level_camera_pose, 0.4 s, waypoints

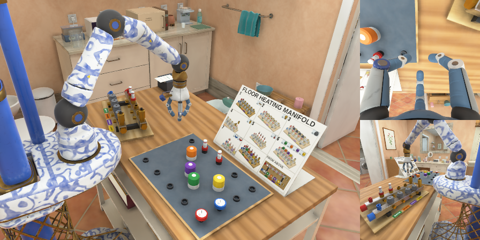R 2 665 1133, -1 100 2, -9 -2 100, 42, tips 0 -29 146, 25 14 147, -25 15 147. Base. Camera 801, 1 52 85, 100 -1 0
R501666533499600502491498600042t500500500i500500500m500500500 B500500500

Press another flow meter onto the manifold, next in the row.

R530675505500600501521499598042
